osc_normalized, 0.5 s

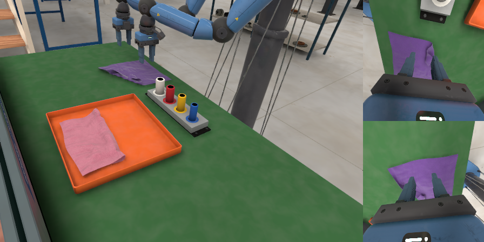R 517 -350 126, 0 0 -100, -98 -17 0, 42. L 478 -120 126, 0 0 -100, 98 18 0, 42. Base. Camera 847 871 569, -41 -69 -60, -89 45 10

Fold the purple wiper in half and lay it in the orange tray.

[0.016, -0.004, -0.205, -0.001, 0.001, 0.028, 0.10, -0.049, -0.033, -0.205, -0.001, 0.001, 0.028, 0.11, 0.003, 0.003, 0.001]
